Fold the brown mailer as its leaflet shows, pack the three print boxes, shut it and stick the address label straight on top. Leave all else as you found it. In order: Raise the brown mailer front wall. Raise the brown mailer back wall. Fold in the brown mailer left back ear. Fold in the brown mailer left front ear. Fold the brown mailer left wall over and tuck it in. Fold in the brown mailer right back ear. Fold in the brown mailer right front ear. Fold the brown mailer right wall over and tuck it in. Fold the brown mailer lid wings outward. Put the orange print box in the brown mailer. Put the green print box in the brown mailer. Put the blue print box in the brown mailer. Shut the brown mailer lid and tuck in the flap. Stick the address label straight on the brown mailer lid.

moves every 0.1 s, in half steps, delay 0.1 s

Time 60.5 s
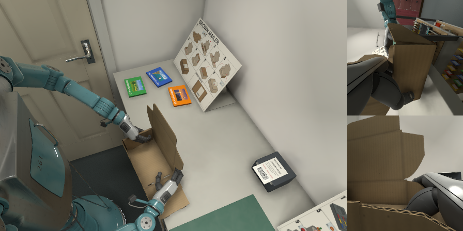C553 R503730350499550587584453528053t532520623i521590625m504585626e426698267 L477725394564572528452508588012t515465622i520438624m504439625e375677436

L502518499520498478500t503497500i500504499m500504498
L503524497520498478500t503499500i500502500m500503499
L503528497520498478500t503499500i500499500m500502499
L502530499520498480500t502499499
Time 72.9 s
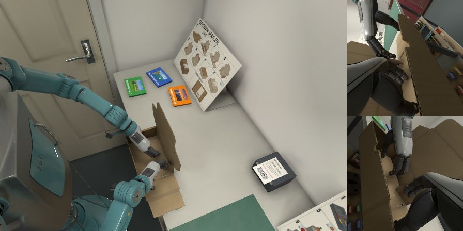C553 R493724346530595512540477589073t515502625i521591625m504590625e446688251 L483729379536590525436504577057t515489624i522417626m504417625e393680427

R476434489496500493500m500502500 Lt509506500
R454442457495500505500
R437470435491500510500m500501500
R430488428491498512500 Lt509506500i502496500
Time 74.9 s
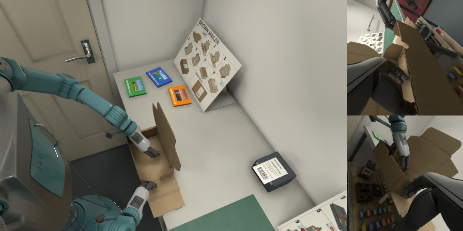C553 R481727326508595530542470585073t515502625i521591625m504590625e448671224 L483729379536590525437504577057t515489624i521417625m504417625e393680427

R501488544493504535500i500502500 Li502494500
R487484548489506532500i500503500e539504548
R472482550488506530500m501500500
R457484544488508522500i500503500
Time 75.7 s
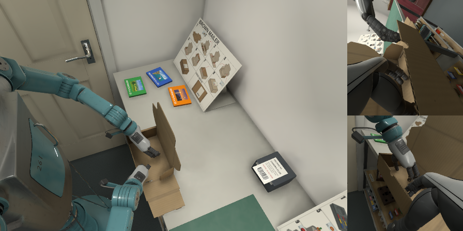C553 R471716341473595519556499583076t515502625i521593626m505592625e462671239 L483729379536590525437504577057t515489624i521417625m504417625e393680427

R528482418530524529500i500499500 Li502493500
R527504398537530533500i500499500
R527508400535532532500i500499500
R521506435523522521500
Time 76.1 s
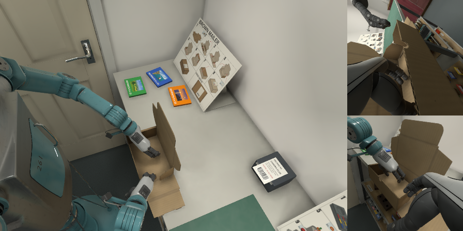C553 R476711327462584539568497574075t515502625i521593625m505592625e456662222 L483729379536590525437504577057t515489624i521417625m504417625e393680427

R513504474
R504502499501502502500
hold
R501502502 Lt512511500
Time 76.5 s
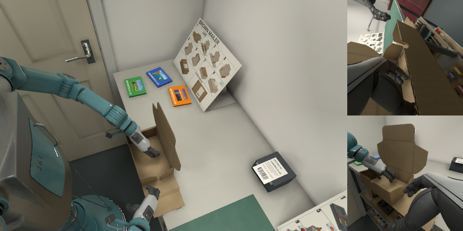C553 R478711319459576551575496566075t515502625i521592625m505592625e452656215 L483729379536590525437504577057t515489624i521416625m504417625e393680427

R500504500i500497500m500498500
R498514493509510505500t500506500i500491500m500492500
R493526486518520509500t500510500i500487500m500488500 Lt513510500
R490534483524526511500t500510500i500487500m500488500
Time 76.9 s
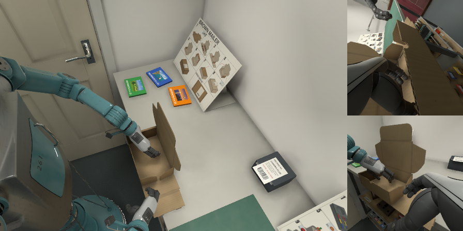C553 R478713319460572556578495562066t515505625i521586625m505587625e451656215 L483729379536590525437504577058t515489624i521416625m504417625e393680427

R492534483524528511500t500509500i500489500m500488500
R494534484524528511500t500509500i500495500m500495500
R492534483524526511500t500504500i501500500
R493534481522526510500t500504499i500495499m500497499
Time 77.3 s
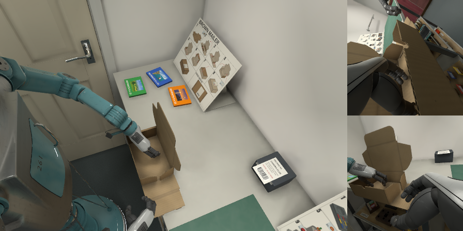C553 R476720315469555577590492542043t515517625i521574625m505575626e432668213 L483729379536590525437504577058t515489624i521416625m504417625e393680427

R493536480526530513500t500502500i500498500m499497500
R490546477533540515500t500504499m500498500 Li502495501
R486562474537544516500t499500500 Lt513510500
R491584479528534512500t500503500i500498500m500499500
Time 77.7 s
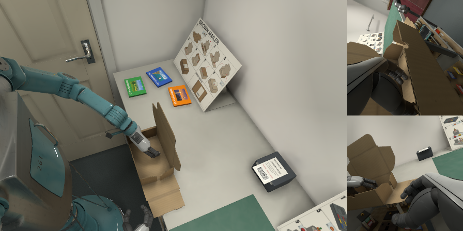C553 R474727311484537592598495519037t515520624i521572625m504573625e410681222 L483729379536590525437504577058t515490624i521417626m504417625e393680427

R508590494516520509500t500501500i500501500m499500500
R551560520507508504500i500501500e538538560 Lt505502501i501497500
R574518532e566524526 Lt501493500i500502499m500502500
R552476522e541502492 Lt501486499i500506499m500504500
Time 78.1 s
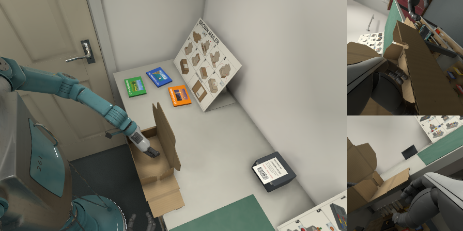C553 R482740312495525597600498506036t515521624i521573625m503573625e405693242 L483729379535590525436503577060t514491624i520415626m504417625e393680427

R520452510494498500500m501500500e515482459 Lt502482498i501510499m500505499
R508440508480490499500 Lt502484499i501510500m500503500
R511438513468482496500 Lt503493500m501500500
R510444515469480494500 Lt504501501i502507501m500497501
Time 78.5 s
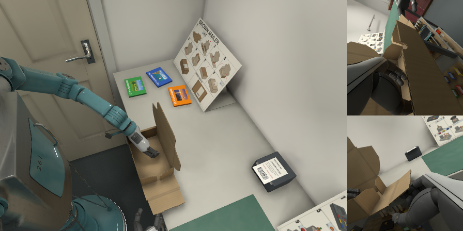C553 R485731314490535593599498511036t515521624i521573625m504573625e409689234 L483729379536590524436505577048t511481623i519415625m504422625e393680427

R510458517477484492500 Lt504503501i502505501
R510468517482486491500 Lt504505501i502503500
R509472519484484491500 Lt504505501i502502500m500498500
R509474519484484490500 Lt504507501
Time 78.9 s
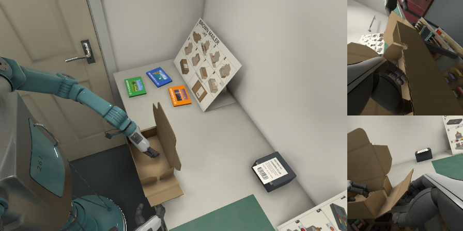C553 R486722317483551584597495523036t515521624i521571625m504573625e431674218 L483729379536590524437505577048t511481624i519416625m504419625e392680427

R512476518482484489500 Li502502500
R513474520481482487500i501502501
R515474523481478485500 Lt504507501
R514474524480476480500i501503501 Lt504508501i502501501
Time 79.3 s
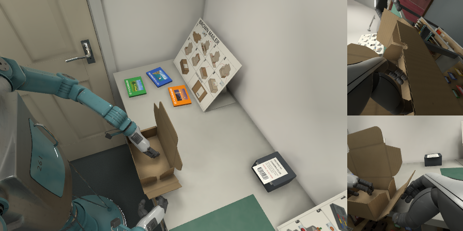C553 R488717320478563575593489536036t515521624i521571625m504573625e453658216 L483729379536590524436505577049t511481624i519416625m504417625e392680427

R516476531481472472500
R521478537483466462500
R522482541487462457500i500502500
R522484543487462455500
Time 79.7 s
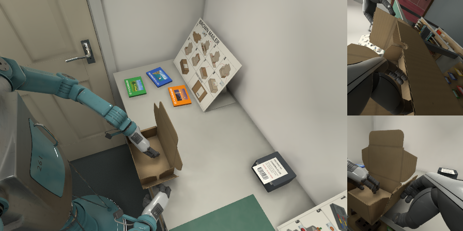C553 R491713326480576561578475557036t515521624i521572626m504573625e465648222 L483729379536590524437505577049t511481624i519417625m504417625e392680427

R520488541491464456500
R516492540497466458500
R512500534505470460500
R510504532508474463500i500502500
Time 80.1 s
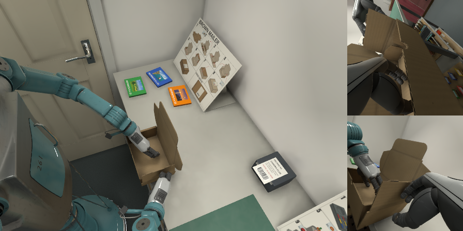C553 R495710334491584554550457575036t515521624i521573626m504573625e470649228 L483729379536590523437505577049t511481624i519417625m504417625e392680427

R512510526509476465500
R511508530510474463500
R513510530508470463500i500501500
R512514532501466465500e502538548
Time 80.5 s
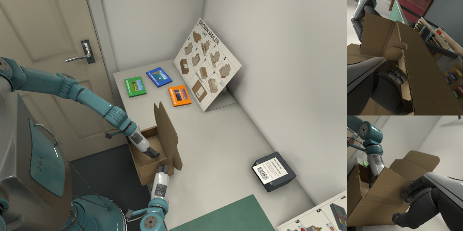C553 R497712341503580560516441579036t515521624i521571625m504573625e459671234 L483729379536590524437505577049t511481624i519417625m504417625e392680427

R512520534491464471500i500503500
R510522532481468472500
R511522530472474472500
R507520527464478472500i500503501
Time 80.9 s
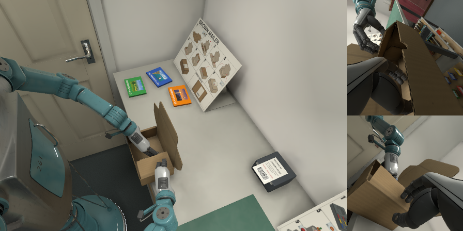C553 R499715345506584554488447584036t515521624i521573625m504573625e463672241 L483729379536590523437506577049t511481624i519417625m504417625e392680427

R506520524462482471500
R505522522463486469500
R501526521463488467500i500499500
R499530520462492465500
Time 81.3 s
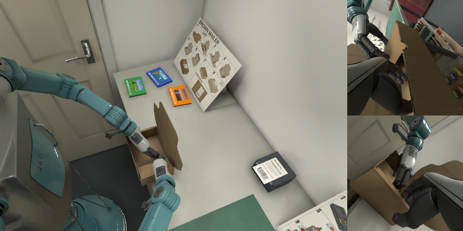C553 R499720350523593530466479592038t515521624i521575625m504573625e474662250 L483729379536590523437506577049t511481624i519417625m504417625e392680427

R498524516472496474500
R502512509i500498500
R504506501497500497500
Ri500498500
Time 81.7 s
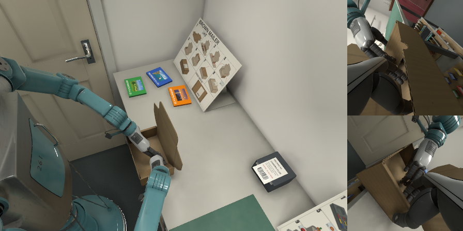C553 R499723351534592519463495593037t515521624i521574625m504573625e477661254 L483729379536590523437506577049t511481624i519416625m504417625e392680427

hold
Ri500499500
R501506504497500495500t500504500m500495500
R497510510495500488500i501500500
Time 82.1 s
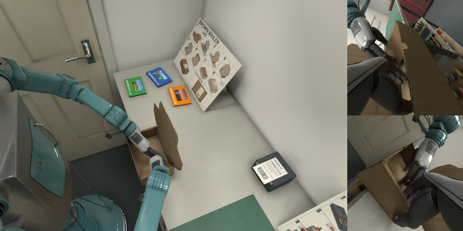C553 R499723351534592518463495593036t515521624i521573625m504572625e477661255 L483729379536590523437506577049t511481624i519416625m504417625e392680427

R497510510493500486500t500504500m500495500e499504510
R501508504495500486500t500501500i500499500m499500500e499502504
R502508501497500489500t501515497i499491499m500497499
R504508499498500491500t503528492i499483496m500493497
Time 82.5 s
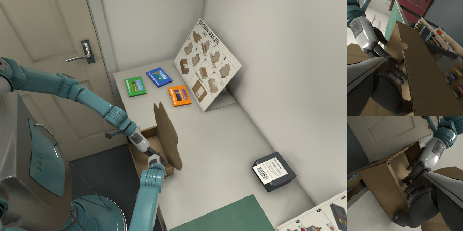C553 R499724352544589515463502593034t515522625i521573625m504569625e477662256 L483729379536590523437506577049t511481624i519416625m504417625e392680427

R504508499498500491500t504534488i499479494m500490496
R502506501499498489500m500493497
R499506504498498491500t503529489i500485495m500493499
R501508504498498491500
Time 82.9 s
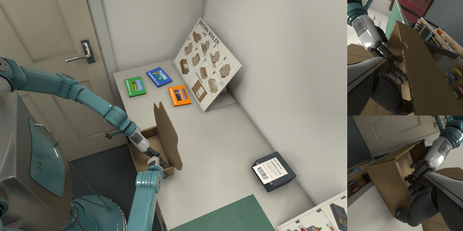C553 R500724351551585513463508593017t515531623i520564624m504562623e475663255 L483729379536590523437506577049t511481624i519417625m504417625e392680427

R501510502498498491500
R502512501498500491500t503529488m501494498
R504512499496500491500m501494497
R505514497496498491500
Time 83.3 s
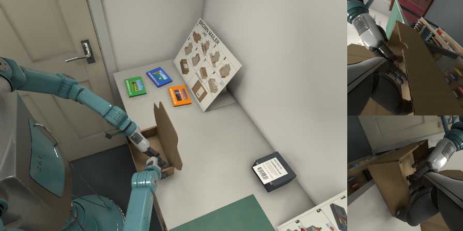C553 R500724351557581513463511592017t516531623i521564624m504561624e474665254 L483729379537590524437506577049t511481624i519416625m504417625e392680427

R505516495494498490500
R506518493494500490500
R508518492505500491500
R509516490518500494500
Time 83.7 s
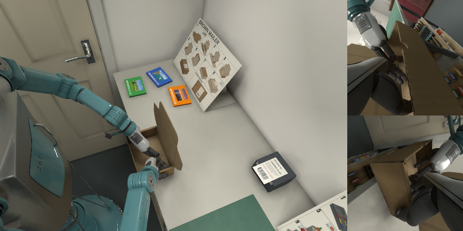C553 R500724351562577515463512592017t516531623i521565624m505562624e472667253 L483729379537590523437506577049t511481623i519416625m504417625e392680427

R509514488526500497500
R509512488530500498500t503527489m500492496
R509510490523500498500
hold
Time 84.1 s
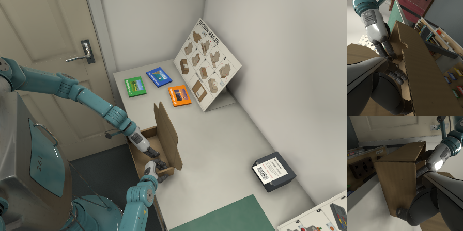C553 R500725349563572530462495593015t514534622i521565624m504563624e468669247 L483729379536590523437506577049t511481624i519416625m504417625e392680427

Rt505523490i499482494m500490495
hold
hold
R507512498500502492500t504515495i499488497m500493497
R504520499501502480500t504509498i499492498m500495498
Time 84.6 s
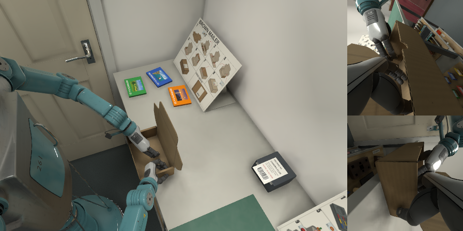C553 R500725349564570531462493592015t514535622i522566624m504563624e467670246 L483729379536590523437506577049t511481624i519416625m504417625e392680427

R504526499503502472500t504504499i499495499m500496498
R504530501502502469500t504502500i499497500m500497499
R504534501502502469500t504501500i500499500m500499499
R504536501502502469500t504501500i501500500m501500500
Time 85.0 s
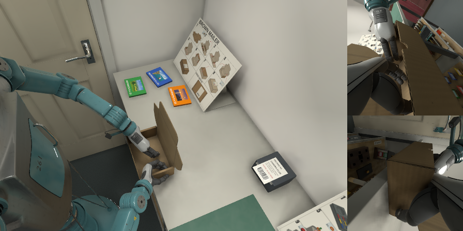C553 R500726350576555533462497592018t515531623i520566625m504562623e458679246 L483729379537590524437506577049t511481624i519416625m504417625e392680427

R503540497498502475500t500502500m500503502
Rt498502500i500501500
R503542495500502484500t498501500
R505504503502500501500t500503500i500498500m500499500 L506504502500500500500
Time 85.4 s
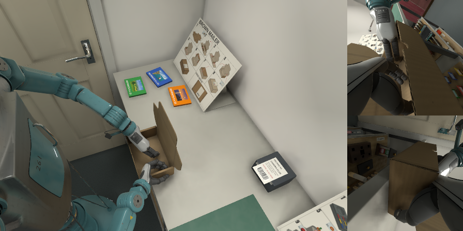C553 R500726350580551532462502592021t516529624i521567625m504564625e455681246 L483729379537590524436506577051t511483624i519415625m504417625e392680427

Ri500498500
R508500508511500490500
Rm500499500
Ri500498500m500499500
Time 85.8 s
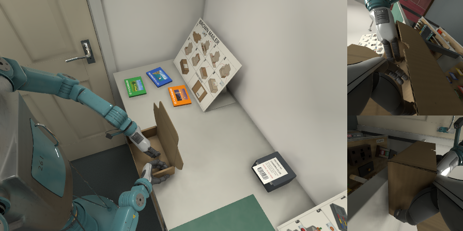C553 R500726351578555532462500593021t516529624i521567625m504563625e457680246 L484729379537590524436506577055t513487624i521417626m504417625e392681427

R504502501496500499500t499503499 L497510503499500502500
R508502502481502516500 L494516507501500504500
R512502503469502529500i500498500 L490522508501498504500
R514502504464504536500 L487528509503498505500
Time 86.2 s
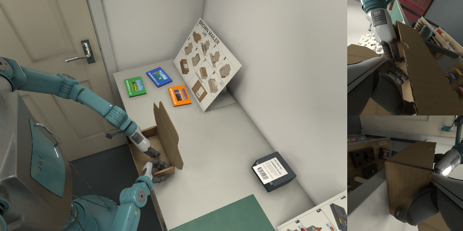C553 R501726351572565524463507592021t516529624i521567625m504563625e464674250 L483729379536590524436505577054t512486624i520416626m504417625e392680427

R512504501466504532500 L487532509502498507500
R511506499478502519500
Rt499503499
hold
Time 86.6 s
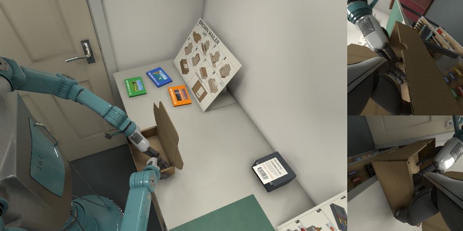C553 R501726351561578513462515591021t516529624i521567626m504563625e473667256 L483729379536590524435505576054t510485624i519414625m504417625e392681427

hold
Rt499506499i500496499
Rt500516495i500490497m501496498
Rt501527491i500483495m501492497
R505508495t502532487i500479493m501489496
R506508493504500501500
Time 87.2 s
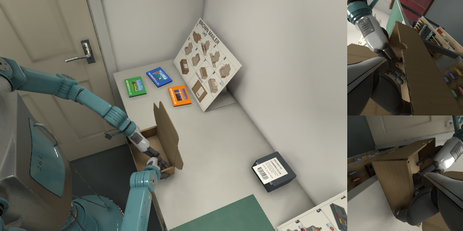C553 R501726351561578513462515591019t516530624i521566625m504563625e473667256 L483729379536590524435506576054t510485624i519414625m504417625e392681427

R506508491512500503500
R505506491514500502500
R504504493514498502500
R503504497516498500500
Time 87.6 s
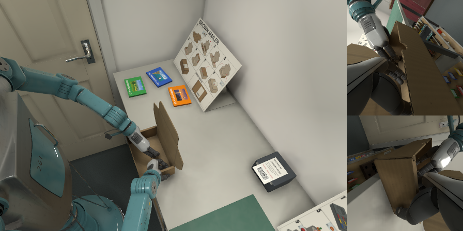C553 R502726350561577519462507592010t515536623i522562625m505560624e471668252 L483729379536590524435505576054t510485624i519415625m504417625e392681427

R502502499518498501500t503526488i498483493m500489495
R500498500518498501500t504524490m500490496
R500498500516498502500
R502496501512500501500
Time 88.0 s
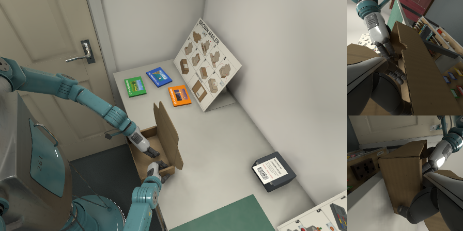C553 R502727349560574529461495592003t514539622i520558623m505558624e469669248 L483729379536590524435506576054t510485624i519415625m504417625e392681427

Rt505523489
L491530510
Rm500488494
R501496504499498498500t505520491i501488495m500491495
R499498504491498487500t504513495i501492497m500493497
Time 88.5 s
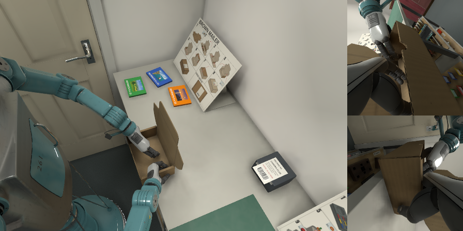C553 R502727349560574532461492592003t514540622i520558623m504559625e468669247 L483729379536590524435506576054t510485624i519415625m504417625e392681427

R499498504485500477500t504509497i500495499m500495498
R499500502481502472500t503506498i499496499
R500500500481502472500t502505499i500497499m500494497
R502508499490500475500t501501500i500499500m500496498
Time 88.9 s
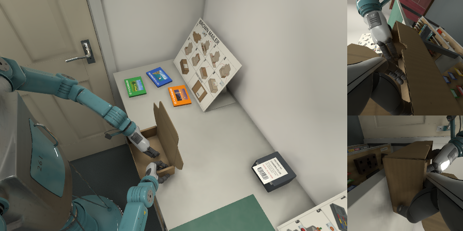C553 R502726349571566524461509592005t516539622i521559624m504559625e464674249 L483729379536590524435506576054t510485624i519414625m504417625e392681427

R503514497501498480500t500499500i500501500m500497498
R503522497507498481500i499500500
R503528495505498483500t500503500i500497500m500496499
R502530492501498488500t499506499i500496499m500499500
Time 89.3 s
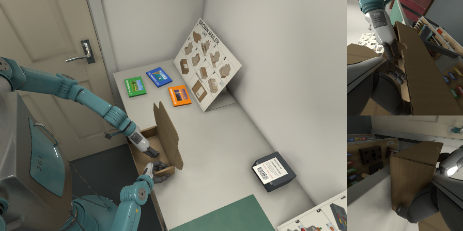C553 R502726350579556525462513592007t517536623i521560624m504557624e460678249 L482729379536590524435505576054t510484624i519414625m504417625e392681427

hold
R503530490503498490500m500499500
hold
hold
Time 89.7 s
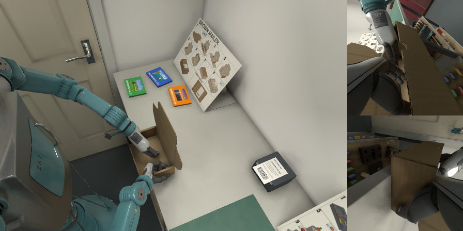C553 R502726350579556525462513592006t516536624i521558624m504557624e461678249 L482729379536590524435506576054t510484624i519414625m504417625e392681427

R504514493498500499500t500504499i500499500
R506502493496500507500t500501500m500499500
R505494495499500504500t501499500i500500499m500500499
R503484495499500502500t501498500i500500499m500501499
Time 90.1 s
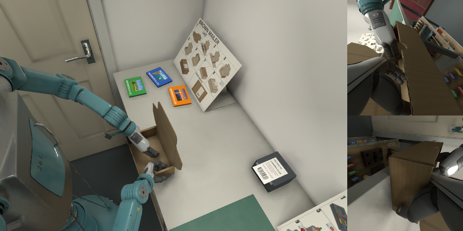C553 R502726349576561522462514591007t515537624i521560625m504558625e463676249 L483729379536590524435506576054t510484624i519414625m504417625e392681427

R494452492497502520500t500497500i500501499m500501499
R485418488495502542500t500496500i500501500m500501500 L494526509
R484412481502500556500t500493500i500505500m500506500 L501504504
R490422477511498559500t500488501i500512501m500512500 L511482497
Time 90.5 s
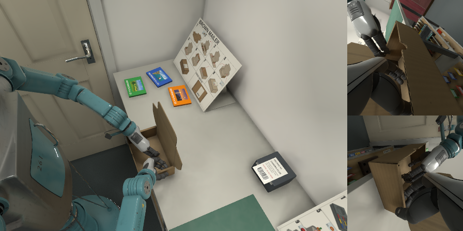C553 R499715347563575520460509591014t516533624i521563625m504561625e469668247 L483729379535590524435505576054t510485624i519414625m504417625e392681427

R502430468519496555500t500484501i500518501m500516501 L519478476503506503500
R515434460524494548500t500485500m500514500e497462456 L520484456502512501500t501502500i500501500m500499500
R527436453529492547500i500506500e479498461 L518498447502516501500
R530432448534490552500e474514472 L521508446500516500500
